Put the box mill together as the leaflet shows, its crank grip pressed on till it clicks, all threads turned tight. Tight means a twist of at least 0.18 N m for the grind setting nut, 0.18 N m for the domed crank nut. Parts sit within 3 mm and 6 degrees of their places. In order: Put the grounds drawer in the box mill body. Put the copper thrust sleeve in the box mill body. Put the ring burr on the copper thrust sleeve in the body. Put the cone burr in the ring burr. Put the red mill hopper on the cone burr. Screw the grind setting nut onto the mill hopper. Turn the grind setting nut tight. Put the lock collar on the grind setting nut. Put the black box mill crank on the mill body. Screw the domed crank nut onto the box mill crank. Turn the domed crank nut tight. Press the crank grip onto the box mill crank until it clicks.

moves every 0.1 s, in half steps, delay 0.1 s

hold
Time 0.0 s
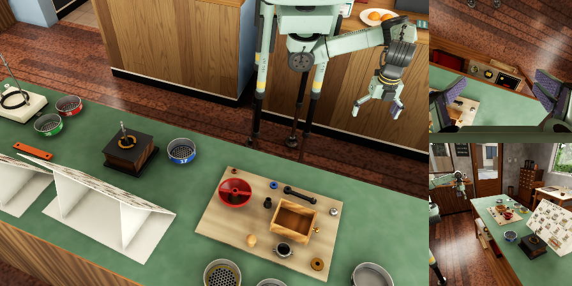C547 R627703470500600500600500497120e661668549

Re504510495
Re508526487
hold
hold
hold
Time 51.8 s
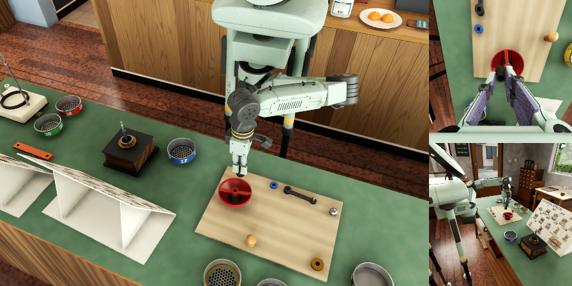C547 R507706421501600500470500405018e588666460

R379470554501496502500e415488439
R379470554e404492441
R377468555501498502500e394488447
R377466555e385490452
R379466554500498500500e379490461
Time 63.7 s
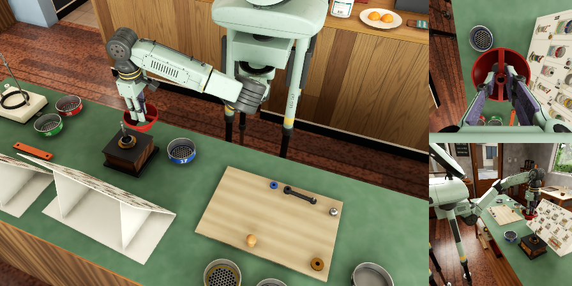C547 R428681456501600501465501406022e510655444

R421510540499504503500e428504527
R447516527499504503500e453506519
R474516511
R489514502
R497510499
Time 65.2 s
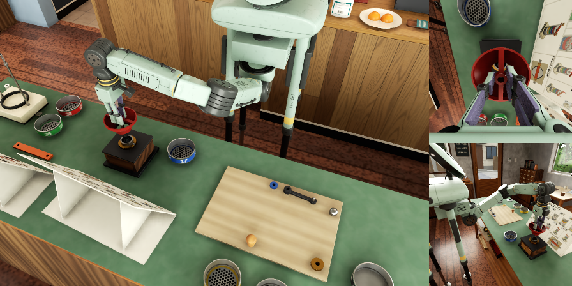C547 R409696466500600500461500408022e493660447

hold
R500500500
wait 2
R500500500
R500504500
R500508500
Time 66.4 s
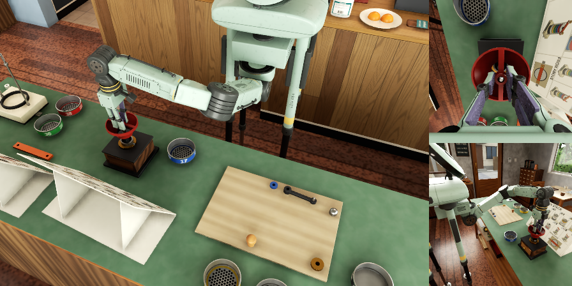C547 R409702466500600500461500408022e494663445

R500508500
R500508500
R500508500
R500508500
R500508500
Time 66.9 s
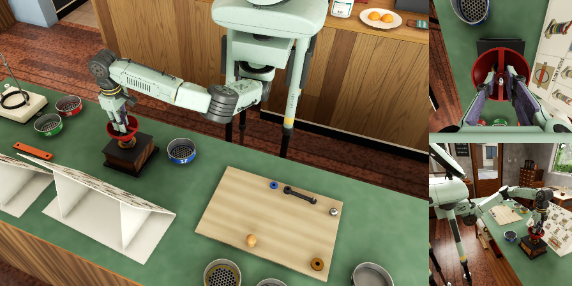C547 R409705466500600500461500408022e494664444

R500508500
R500508500
R500510500
R500510500
R500508500e504498500
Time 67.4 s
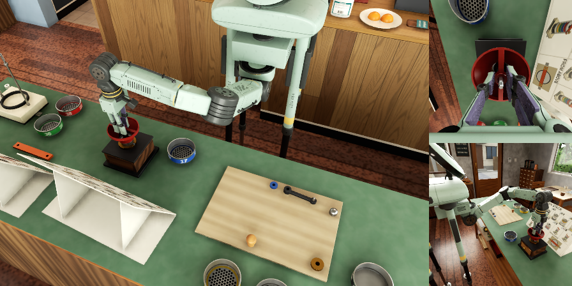C547 R409708466500600500461500408022e494666443

R501508502
R501508502
R500508500
R500508500
R500508500
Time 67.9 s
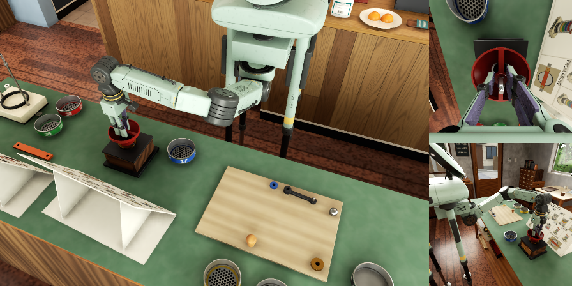C547 R409710466500600500461500408022e495667442

R500508500
R500506500
hold
hold
R502502499500500500511
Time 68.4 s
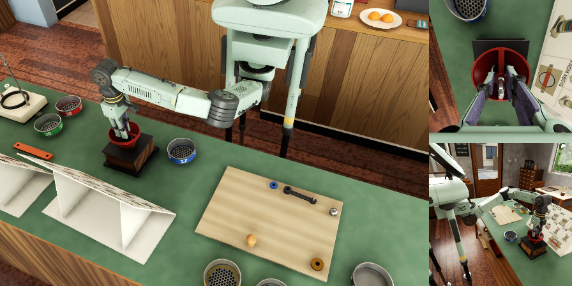C547 R409712466500600500461500408022e495667442

hold
hold
hold
hold
hold
R500476500
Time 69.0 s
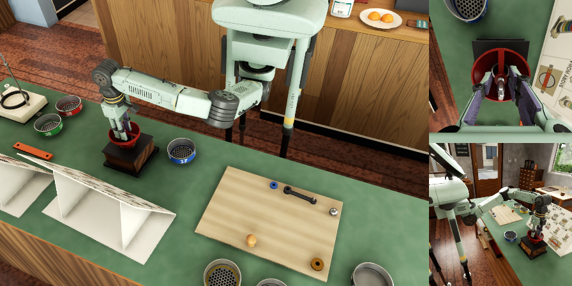C547 R409712466500600500461500408033e495667442

R500448500
R501418502e496462524
R509408495500498500500e503456524
R541426471500488500500e528484497
R576456445500478500519e566506470
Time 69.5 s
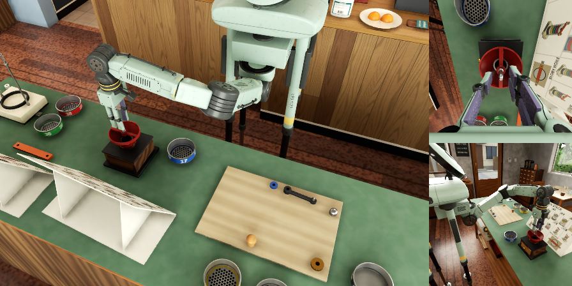C547 R411695465500600500462500407033e497660445

R601494428500472500500e597512460
R609512425500470500500e614510464
R614522422501468497500e620514470
R611524424501470497500e616518479
R613526420501470497500e618520487
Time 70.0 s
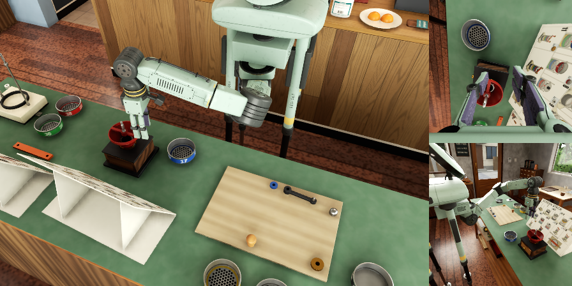C547 R438694445499600500488500401052e527664436

R612526423502470499500e612522496
R612524423502468499500e609526502
R611524424499468498500e602524511
R610524422499470498500e594522516
R610524422501470497500e587524520
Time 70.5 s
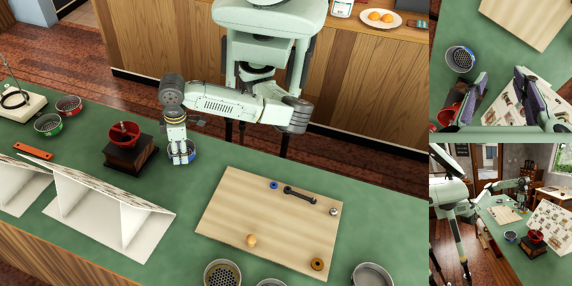C547 R468701425499600500517500401052e555671437

R613524420501468497500e582524523
R611524424499470498500e576522526
R612524423499470498500e572498538
R611524424500470500500e562490542
R612524423500468500500e551500535
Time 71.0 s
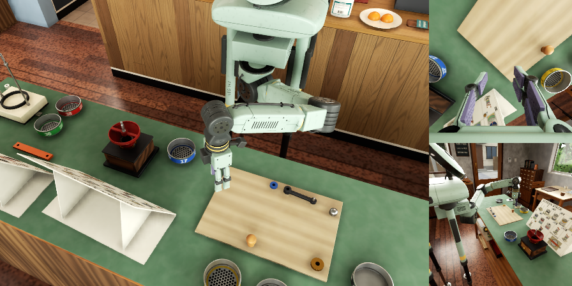C547 R498707404500600500543500410052e575673446

R612524423499468498500e542516524
R608522423499470498500e531516516
R608522423499470498500e524514513
R611524421497470499500e520516509
R611524421497470499500e511516503
